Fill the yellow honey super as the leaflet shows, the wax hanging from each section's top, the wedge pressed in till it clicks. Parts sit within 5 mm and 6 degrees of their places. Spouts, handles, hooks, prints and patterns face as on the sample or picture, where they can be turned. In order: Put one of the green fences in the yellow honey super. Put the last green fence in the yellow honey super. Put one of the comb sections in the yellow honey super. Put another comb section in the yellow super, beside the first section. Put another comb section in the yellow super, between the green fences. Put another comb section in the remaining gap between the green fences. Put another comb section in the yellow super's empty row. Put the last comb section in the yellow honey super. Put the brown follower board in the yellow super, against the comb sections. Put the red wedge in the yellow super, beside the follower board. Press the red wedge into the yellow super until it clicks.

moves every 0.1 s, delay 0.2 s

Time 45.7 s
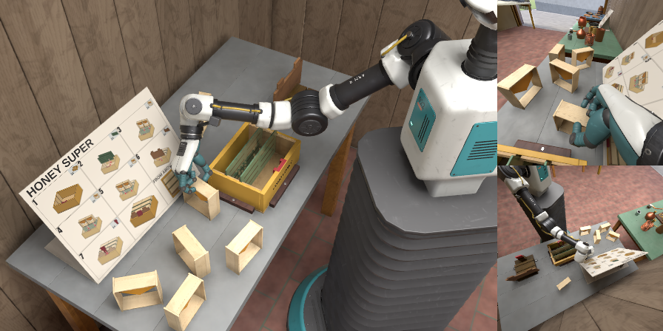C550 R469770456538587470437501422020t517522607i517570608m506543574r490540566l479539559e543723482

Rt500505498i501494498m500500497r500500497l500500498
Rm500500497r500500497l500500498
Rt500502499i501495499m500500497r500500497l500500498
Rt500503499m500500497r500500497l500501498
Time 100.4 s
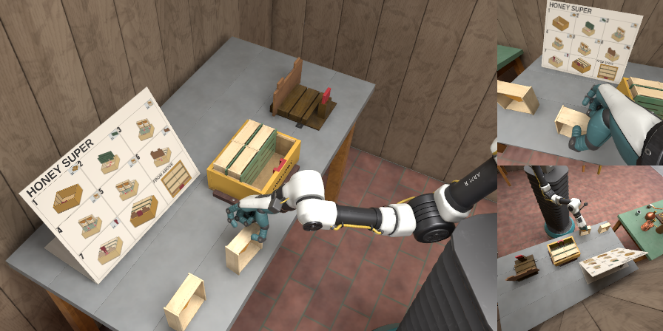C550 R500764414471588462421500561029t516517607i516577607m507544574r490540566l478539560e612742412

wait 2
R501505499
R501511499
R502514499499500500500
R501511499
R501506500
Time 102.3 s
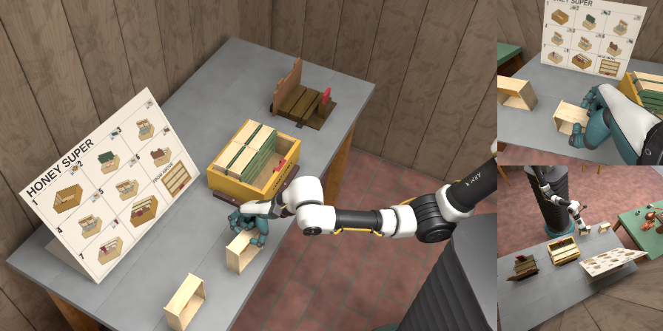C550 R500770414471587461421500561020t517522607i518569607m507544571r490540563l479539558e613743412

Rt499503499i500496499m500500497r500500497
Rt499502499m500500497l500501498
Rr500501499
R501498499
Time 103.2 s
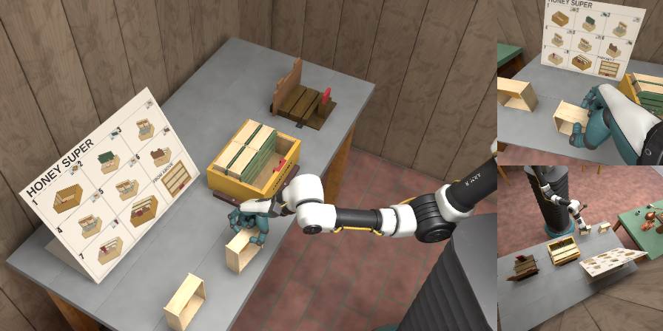C550 R500767414471587461421500561020t517522607i517569608m507544566r490542559l479541554e613743412

R503448512500499500500
R505452525500498501500m500500501
R507463539500497501500
R509478549500496500500
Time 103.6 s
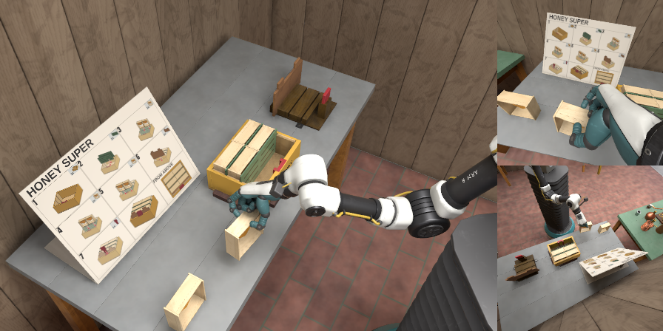C550 R500750416470587461420500561020t517522607i517569608m507544566r490542559l479541554e608741416

R511490554500496500500
R511496557500496501500
R511498556500496501500
R510497555500496501500
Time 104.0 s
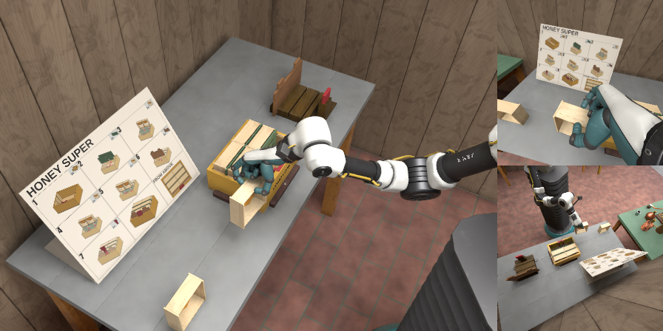C550 R503740434472587460418500557020t517522607i517569608m507544567r490542559l479541554e610734440

R510498554500496501500
R509497549500497501500
R508498542500497500500
R506498531
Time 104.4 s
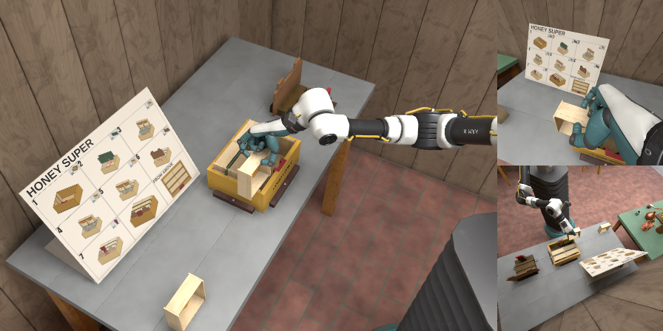C550 R507740457473587458415499552020t517522607i517569608m507544567r490542559l479541554e620719467

R504498520501499500500
R502498509
hold
R500499500500500500500
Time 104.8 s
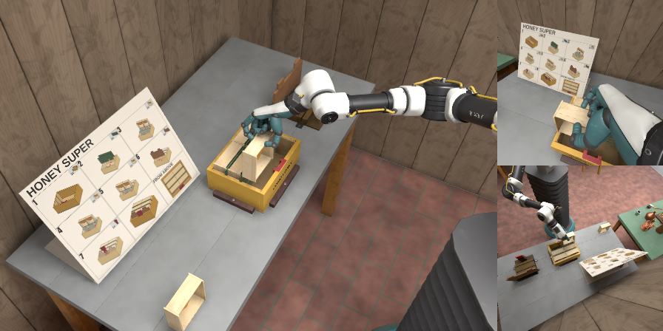C550 R509740470474587457413499549020t517522607i517569608m507544567r490542559l479541554e625706477

hold
R501498499
hold
hold
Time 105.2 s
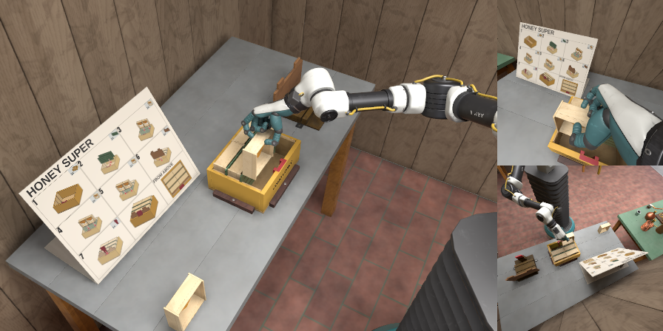C550 R509740472474587457413498549020t517522607i517569608m507544567r490542559l479541554e625706478

hold
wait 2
R500499498
hold
hold
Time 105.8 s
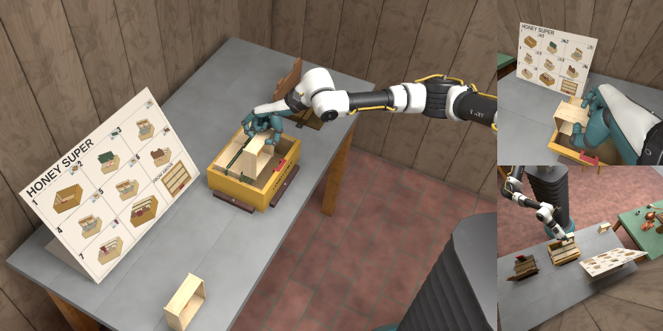C550 R509740472474587457413498549020t517522607i517569608m507544567r490542559l479541554e625705478

hold
R502502499
R503506500
R502509500
R501510500
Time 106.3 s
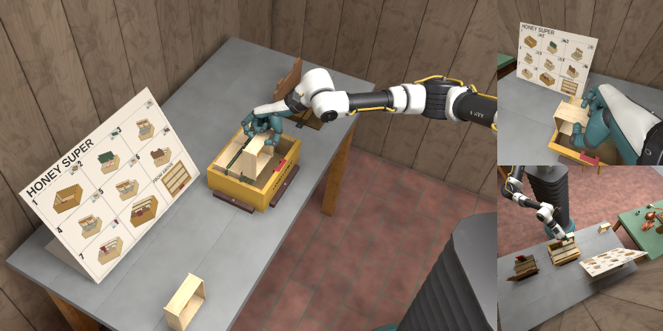C550 R509740471474587457413498549020t517522607i517569608m507544567r490542559l479541554e625706477

R500511499
R500511499
R500510499
R500511499
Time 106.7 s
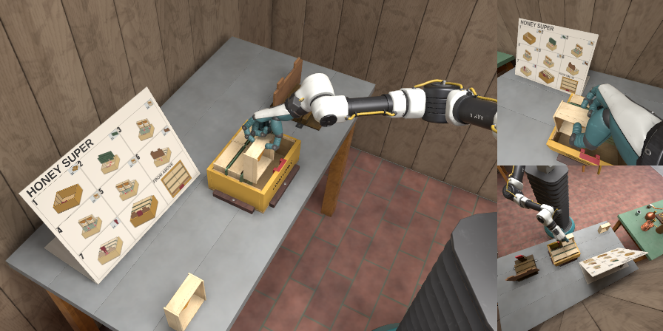C550 R510746472474587457413499549020t517522607i517569608m507544567r490542559l479541554e625710475

R499514498
R498519497
R498524497
R499528497
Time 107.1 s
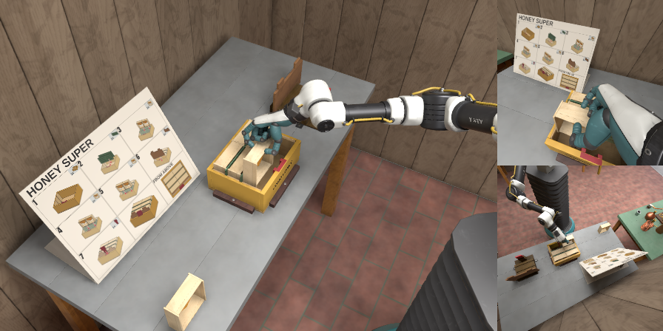C550 R509750472474587457413498549020t517522607i517569608m507544567r490542559l479541554e625713473

R500526498
R500522498500500500500
R501515499t500503498i501495498m500500499r500500499l500500499
R501510498t500503499i501496499
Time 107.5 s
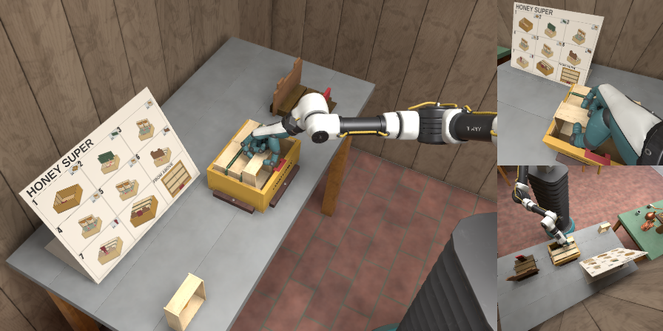C550 R509761471475587457413499549020t517522607i517569608m507544567r490542560l479541554e623720467

R501505498t500501500i500498500
Rt500499500i500501500m500500501r500500501l500500501
Rt500496501i500503500m500500501r500500501
R500498499t498495501i499505500
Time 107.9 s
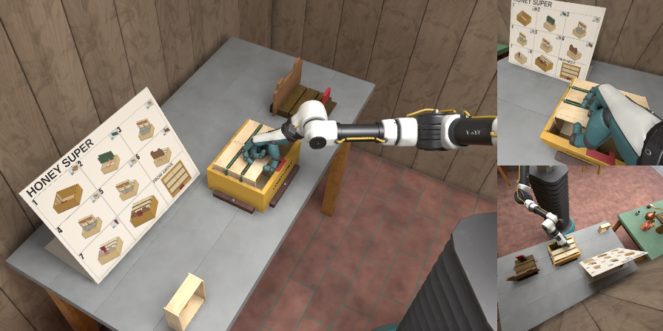C550 R509766471475587457413499549020t516522607i517569608m507544566r490542559l478541553e623722464

Rt499497500i499505500m500500503r500500502l500500501
Rt500500499m500500504l500500502
Rr500500502
Rr500500502
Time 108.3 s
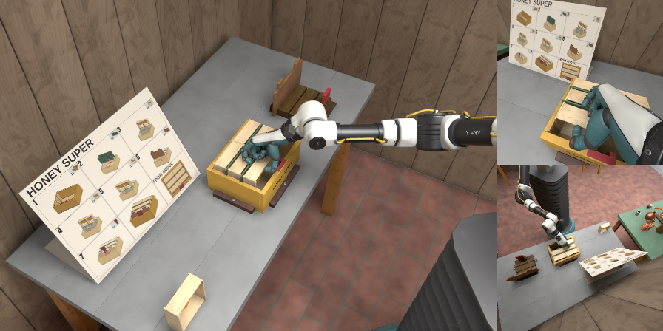C550 R508766471475587457413499549026t515518608i516574608m507544568r490542560l478541554e622722464

Rr500499501l501499501
Ri500501500r500499501
Ri500501499
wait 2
Ri500499500m500500502r500500502l500500501
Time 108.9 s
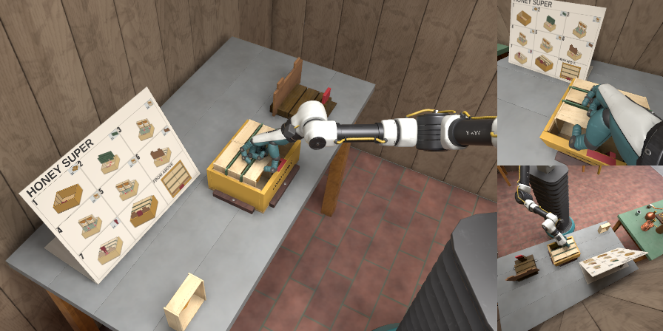C550 R509766471475587457413499549026t516519607i516576608m507544571r490541563l478540557e622722464

hold
R500497498m500500502r500500502l501499502
R499492495m500500502l501500501
R496488489t500498500i500502501r500500501l500500501
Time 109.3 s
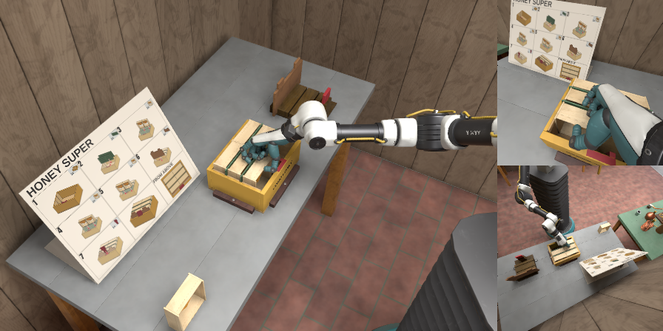C550 R509767471475587457413499549026t516519607i516575607m507544572r490541564l478540558e622722464

R490489476l500500501
R484495463i500502500
R479498452
R476498446
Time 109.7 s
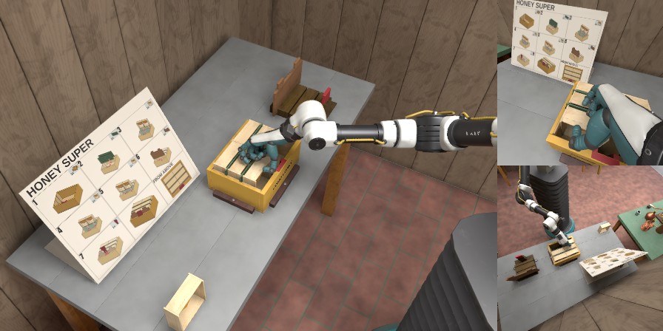C550 R507764467475587457413499549028t516517607i516576608m507544574r490541566l478539559e621724462

R475498445
R476498445500500499500
R476499445
R476498445
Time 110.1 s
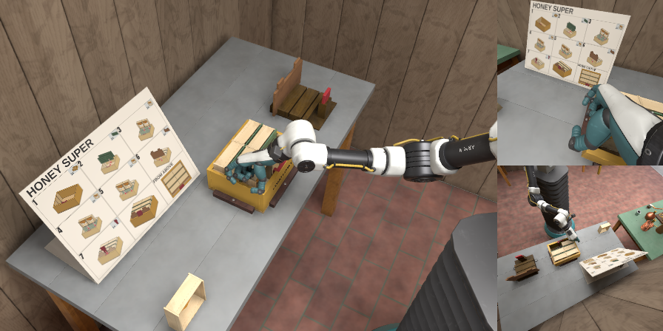C550 R498763447475587457413499549029t516517607i516577608m507544574r490541566l478539560e611733445

R476498445
R476498445
R476499446501500500500
R476498446
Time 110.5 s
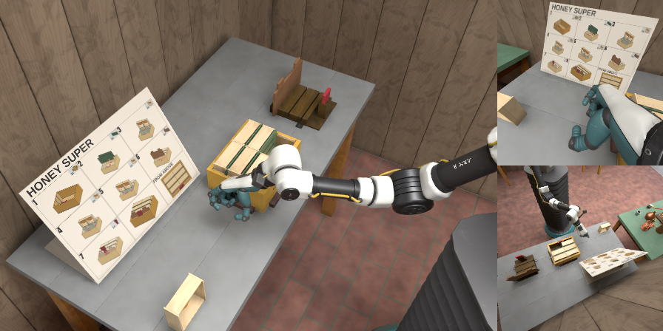C550 R488763425476587457413500549029t516517607i516577608m507544574r490541566l478539560e600735424

R476497445
R477498445
R477498446
R477498447500500500500
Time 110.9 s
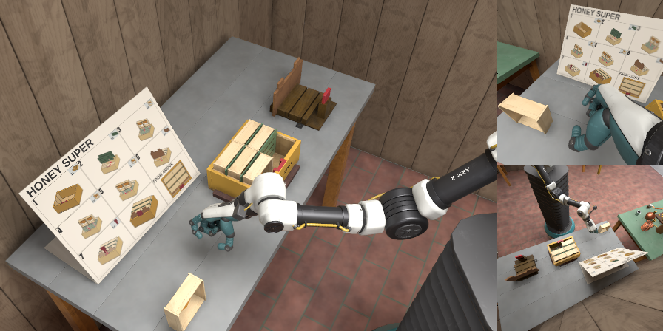C550 R478764403476587458413500549029t516517607i516577608m507544574r490541566l478539560e591731405

R479497452
R483498459
R489500472
R494501482
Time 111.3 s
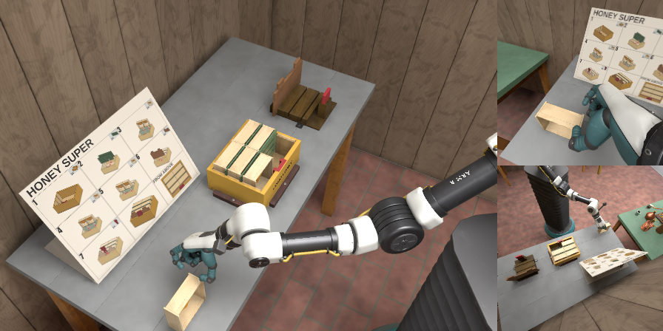C550 R468764382476587458413500549029t516517607i516577608m507544574r490541566l478539560e582720392

R498500491
hold
hold
hold
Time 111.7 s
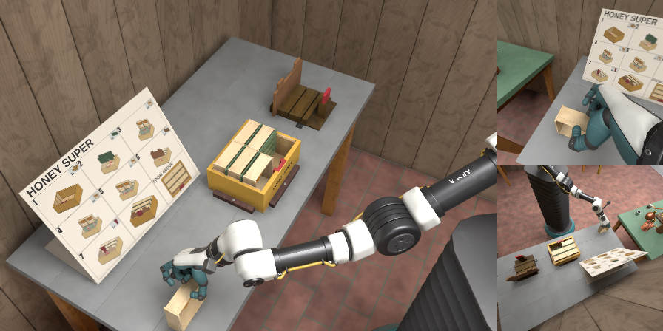C550 R465764374476587458413500549029t516517607i516577608m507544574r490541566l478539560e578714388

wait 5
R501498500
hold
hold
R502498500
hold
hold
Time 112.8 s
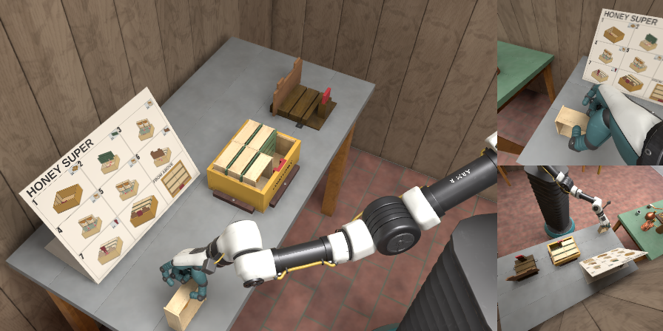C550 R464764374476587458413500549029t516517607i516577608m507544574r490541566l478539560e578714388

R502503500
R503508500500499500500
R503512500
R502511499
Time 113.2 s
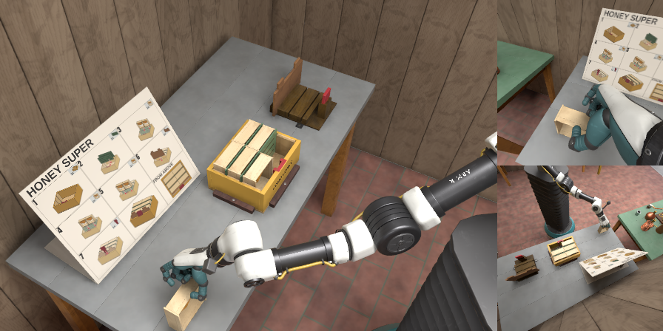C550 R465765374476587458413500549029t516517607i516577608m507544574r490541566l478539560e578714388

R501506499
hold
hold
Rt500506499i500494500
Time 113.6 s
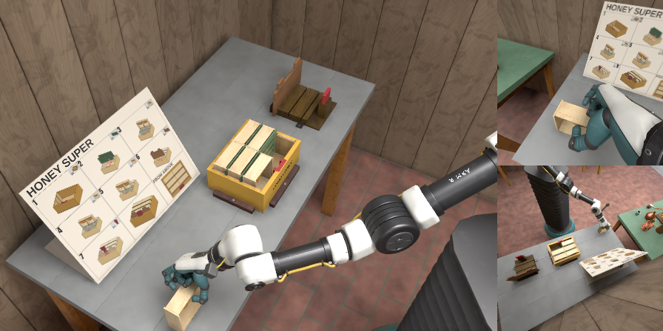C550 R465770374477587457412500548029t516517607i516577608m507544574r490541566l478539560e577713388

Rt501513499i501488500
Ri501488500
Rt501506500i500498500
Rt500497499i501498498m500500499
Rt500500498i501495497m500500497r500500497l500500498
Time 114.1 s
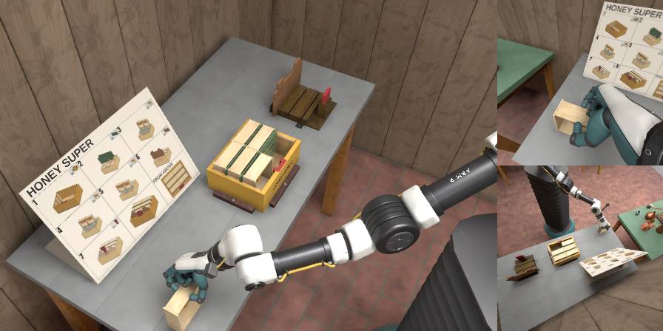C550 R465769374476587457412500548019t516523607i517570609m507544574r490541566l478539560e577713388

Rt500502498i501493497l501500497
Rt500502499i500498499m500500497r500500497
Rt500505498i501495499m500500497r500500497l501501498
Rt500505498i501494499m500500497r500500497l501500498
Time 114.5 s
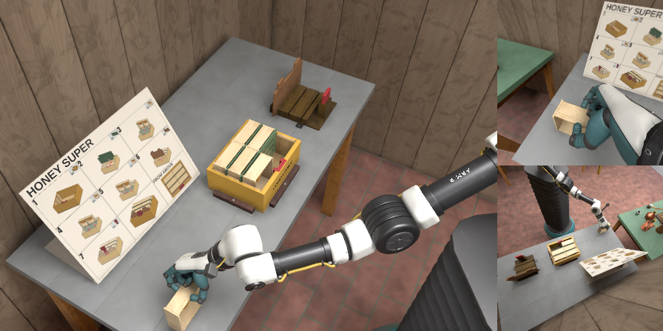C550 R465770374477587457412500548020t517522607i517569607m507544572r490541564l479539558e577713388

Rm500500497r500500497l500500498
Ri501493498m500500497r500500497l500500498
R502495499
R501488500t500505498m500500497r500501497l500501498
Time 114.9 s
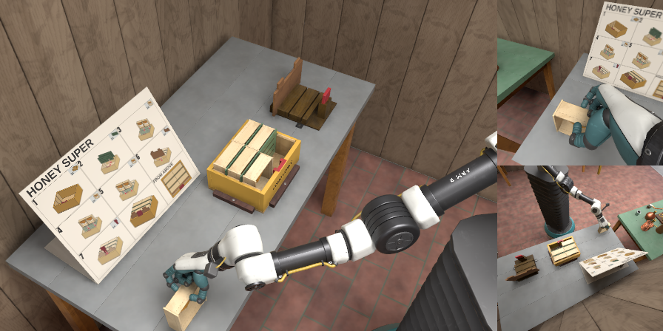C550 R465769374476587457412500548020t517523607i517570608m507544568r490540561l479540555e577713388

R501480503m500500497l500501498
R503473510i501492497
R505469519m500501498r500501499l500501499
R506465528500500501500
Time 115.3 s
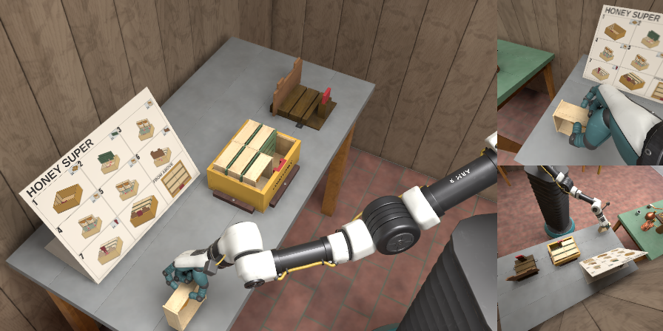C550 R465766375476587457412500548020t517523607i517570608m507544564r490541557l478541552e578714388

R507463535
R507462538500501501500r499501499
R507463536
R506466532
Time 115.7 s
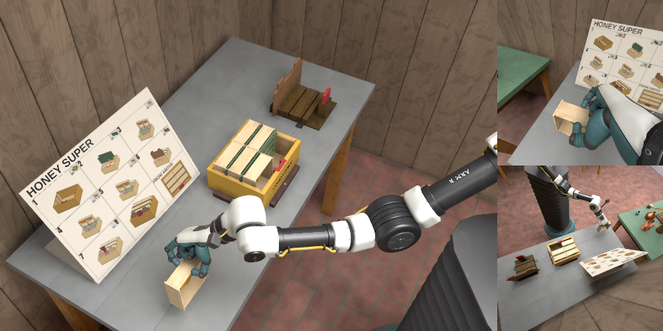C550 R467753385476587457413499548020t517523607i517570608m507545563r490542556l478542551e581719393

R506471526
R505477521
R503485513
R502491506
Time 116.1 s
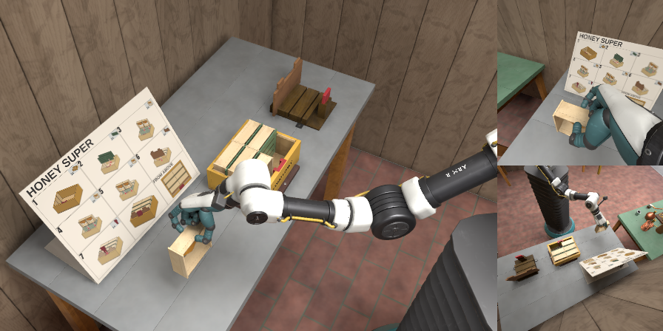C550 R469741399475587458413499549020t517523607i517570608m507545563r490543556l478542551e580721401

hold
hold
hold
R501498499500500501500 B499499500
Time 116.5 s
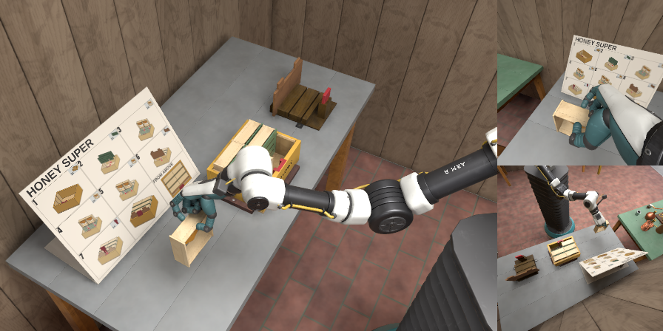C550 R469737402475587458413499549020t517523607i517570608m507545563r490543556l478542551e580720404

B497496500
B494492500
R502498501 B491488500
B488484500
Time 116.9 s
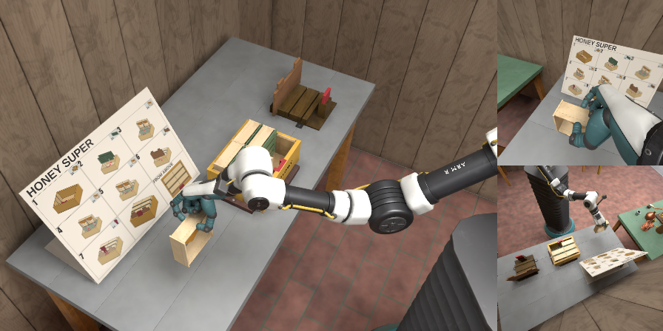C550 R470737403474587458413498549020t517523607i517570608m507545563r490543556l478542551e581720405

B486480500
Rt498506498 B483476500
B480473501
B478470501
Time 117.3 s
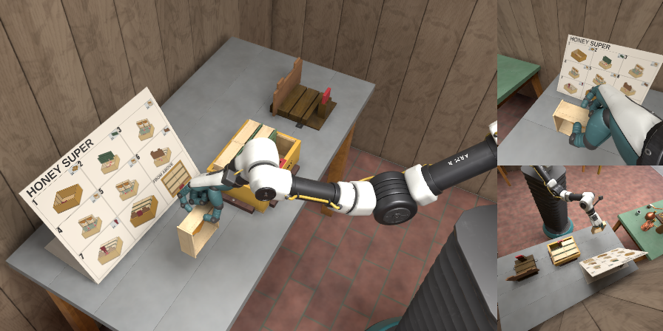C550 R474737410474587458413498549020t517523607i517570608m507545563r490543556l478542551e585721412

B477468500
B474465500
B473463500
B472462501
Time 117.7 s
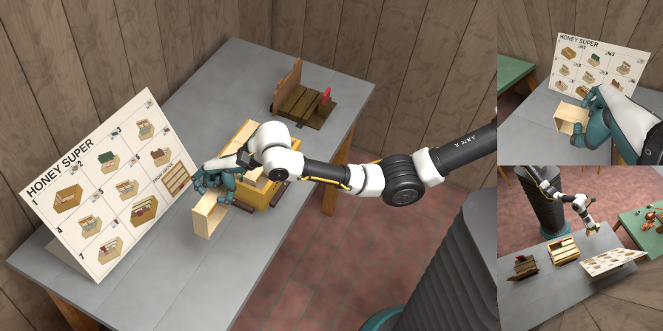C550 R482737425474587457413498549020t515523607i517570608m507545563r490543556l478542551e594721430

Rt501505497 B471461501
B470459500
B469458500
B470459500
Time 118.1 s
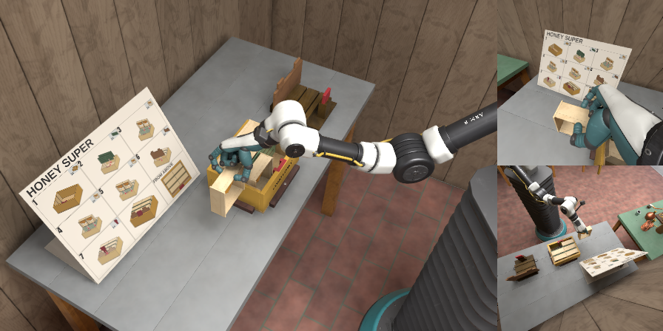C550 R491737441474587457413498549020t516523607i517570608m507545563r490543556l478542551e602720443

B470459501
B471460501
B472461501
B473464500
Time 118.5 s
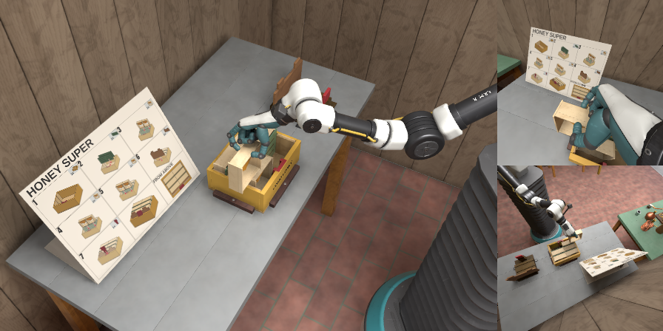C550 R501737460474587457413498549020t517523607i517570608m507545563r490543556l478542551e612720462

B474465500
B476468500
B479470500
B481474500
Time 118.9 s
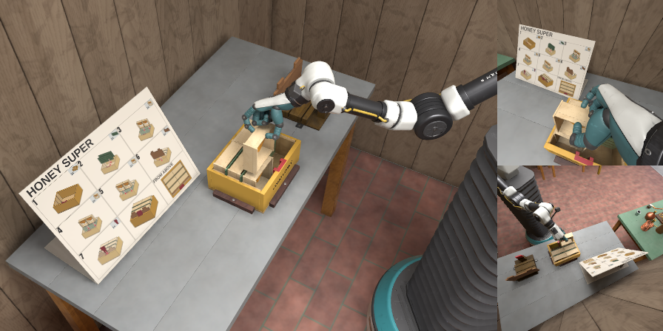C550 R511737476475587457413498549020t517523607i517570608m507545563r490543556l478542551e622720479

B483476501
B486481501
B488484500
B491488500
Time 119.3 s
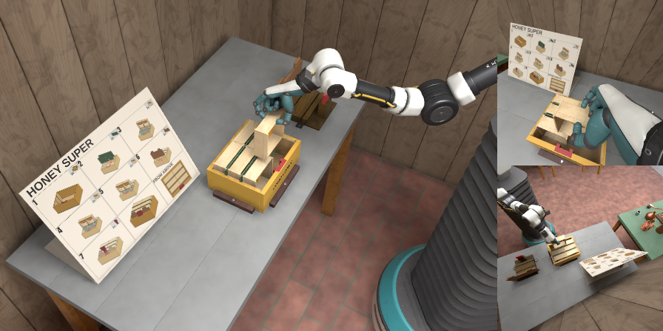C550 R518737489475587457413498549020t517523607i517570608m507545563r490543556l478542551e629720491

B494492500
hold
hold
hold
